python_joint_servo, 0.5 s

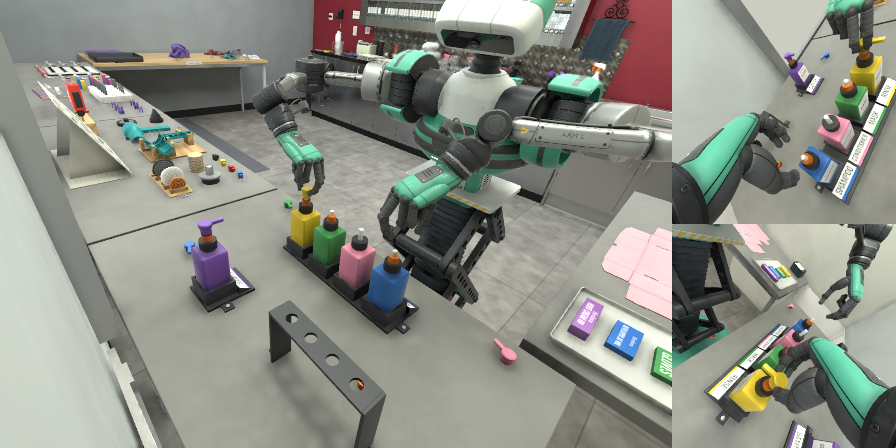R joints 94 64 -91 104 124 -70 -70, 431 -176 196, 3 4 -100, -20 98 4, 19, tips 14 29 124, 24 62 125, 6 63 125, -10 43 56, -22 42 51. L joints 116 63 -106 130 74 -56 43, 433 117 232, 0 0 -100, -86 51 -1, 44, tips 16 -17 124, 24 -76 126, 6 -76 125, -10 -40 66, -21 -39 60. Torso joints 269. Base. Camera 901 392 561, -61 -59 -53, -73 68 8
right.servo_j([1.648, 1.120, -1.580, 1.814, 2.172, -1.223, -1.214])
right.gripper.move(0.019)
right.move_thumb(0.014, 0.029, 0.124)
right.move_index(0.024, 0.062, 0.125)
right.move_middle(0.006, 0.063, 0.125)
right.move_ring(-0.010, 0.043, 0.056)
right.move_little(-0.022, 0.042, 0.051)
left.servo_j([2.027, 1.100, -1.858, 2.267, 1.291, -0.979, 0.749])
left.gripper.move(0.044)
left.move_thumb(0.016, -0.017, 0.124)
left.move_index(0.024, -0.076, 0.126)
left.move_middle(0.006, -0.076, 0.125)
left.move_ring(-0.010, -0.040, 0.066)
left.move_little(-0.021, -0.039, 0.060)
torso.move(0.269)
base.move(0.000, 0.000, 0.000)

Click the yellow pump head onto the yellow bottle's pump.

right.servo_j([1.632, 1.115, -1.588, 1.806, 2.165, -1.216, -1.224])
right.gripper.move(0.000)
right.move_thumb(0.020, 0.068, 0.105)
right.move_index(0.021, 0.042, 0.117)
right.move_middle(0.006, 0.044, 0.116)
left.servo_j([2.027, 1.096, -1.857, 2.262, 1.295, -0.979, 0.746])
left.gripper.move(0.043)
left.move_thumb(0.015, -0.018, 0.124)
left.move_index(0.024, -0.077, 0.126)
